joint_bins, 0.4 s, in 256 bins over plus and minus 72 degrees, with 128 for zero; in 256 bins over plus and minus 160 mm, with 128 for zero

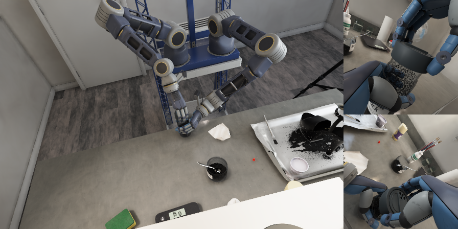R joints 73 52 74 131 74 -31 -117, 637 -201 144, -2 -1 -100, 98 21 -2, 54, tips 14 6 105, 18 72 105, 3 72 105, -11 66 102. L joints 18 83 50 114 -45 -43 42, 633 -226 74, -16 -96 -21, -99 16 0, 31, tips 13 -20 103, 17 -72 107, 3 -55 105, -10 -63 102. Torso joints 658. Camera 1288 -267 853, -68 2 -73, 19 97 -15

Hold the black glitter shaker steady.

131 134 130 132 111 125 139 123 128 128 128 128 128 128 128 128 128 128 128 128 128 128 128 128 128 128 128 52 128 128 128 128 128 128 128 128 128 128 128 128 128
